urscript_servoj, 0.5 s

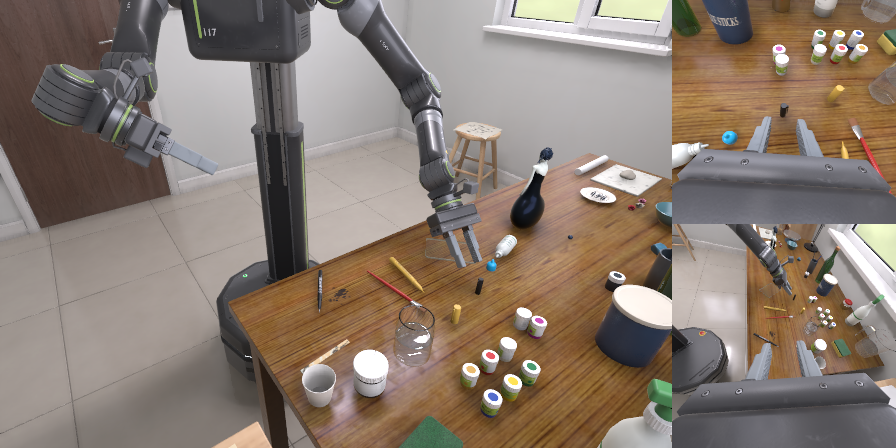R joints 60 -9 45 57 -100 -106, 591 119 348, -33 73 -59, 74 59 32, 36. L joints -17 39 83 3 -31 54, 381 601 64, 58 42 -70, 59 -81 0, 36. Torso joints 846. Camera 1149 444 626, -83 -16 -54, -19 98 0
servoj([1.0512, -0.1511, 0.7817, 0.9952, -1.7477, -1.8558]) # right
rq_move(172) # right
servoj([-0.3021, 0.6881, 1.4451, 0.0455, -0.5395, 0.9426]) # left
rq_move(172) # left
set_torso([0.846])

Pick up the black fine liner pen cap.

servoj([1.0956, -0.1481, 0.6892, 1.0270, -1.7532, -1.9850]) # right
servoj([-0.2995, 0.6859, 1.4409, 0.0420, -0.5384, 0.9451]) # left
